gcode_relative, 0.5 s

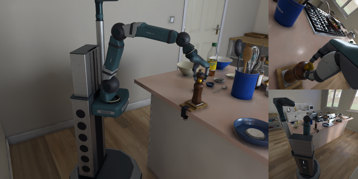R 593 -68 163, 0 0 -100, 99 -15 0, 16, tips 14 24 125, 17 66 126, 7 44 70. Base. Camera 457 -1208 578, -18 90 -41, 98 20 2

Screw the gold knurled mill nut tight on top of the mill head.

G91 G1 X0.0 Y0.0 Z0.0 A0.0 B0.0 C0.0 S0.0
M100 (thumb) -2.5 17.2 -0.8
M100 (index) 3.7 -17.4 -3.0
